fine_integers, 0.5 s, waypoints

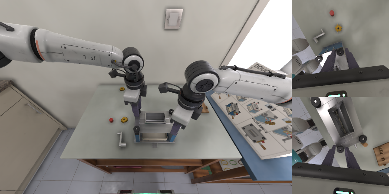R 346 -129 134, 0 0 -100, 83 -56 0, 37. L 438 41 135, 2 0 -100, 98 -20 2, 37. Base. Head 0 46. Camera 150 0 526, 70 0 -72, 0 -100 0
34632,-12916,13429,-27747,-14721,8,3695,43821,4075,13490,24211,19794,241,3721,0,0,0,-6,8004

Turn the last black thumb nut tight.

34611,-12939,13321,-14899,-27634,54,3695,43848,4053,13535,9123,29863,149,3721,-1,-4,2,-27,8003
